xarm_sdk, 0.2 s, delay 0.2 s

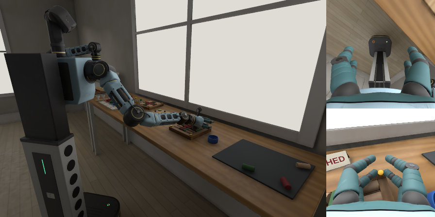R 347 -797 859, 56 -77 -31, -81 -59 0, 19, tips 19 -18 131, 19 17 131, -19 15 130, -19 -15 129. L 369 -9 1122, 0 0 -100, 0 -100 0, 112, tips 19 66 131, 19 -66 131, -19 -66 131, -19 66 131. Base. Camera -737 -724 1283, 93 20 -29, 21 -98 0
right.set_servo_cartesian([346.7, -797.3, 859.5, -180.0, -71.9, -54.2])
right.set_gripper_position(144)
right.move_thumb(18.6, -17.7, 131.0)
right.move_index(18.6, 17.4, 131.1)
right.move_middle(-18.6, 14.7, 129.5)
right.move_ring(-18.6, -14.5, 129.1)
left.set_servo_cartesian([369.4, -8.7, 1122.2, -179.9, 0.1, 0.0])
left.set_gripper_position(850)
left.move_thumb(18.6, 66.1, 131.0)
left.move_index(18.6, -66.1, 131.1)
left.move_middle(-18.6, -66.1, 131.0)
left.move_ring(-18.6, 66.1, 131.0)
base.move(0.0, 0.0, 0.0)

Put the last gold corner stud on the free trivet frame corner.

right.set_servo_cartesian([347.3, -798.4, 865.8, -179.9, -71.9, -54.3])
right.set_gripper_position(142)
right.move_thumb(18.5, -17.8, 131.0)
right.move_index(18.6, 17.0, 131.0)
right.move_middle(-18.6, 16.3, 130.4)
right.move_ring(-18.6, -16.4, 130.1)
left.set_servo_cartesian([369.3, -8.5, 1122.3, -179.9, 0.1, 0.0])
